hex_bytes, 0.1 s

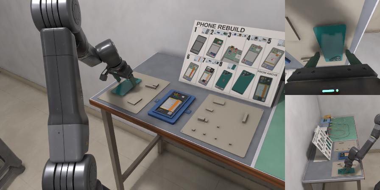R -111 575 955, 24 91 35, -83 1 55, 86. Base. Camera 602, -3 57 82, 100 6 0

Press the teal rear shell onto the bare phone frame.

80280181580080080036C800800800
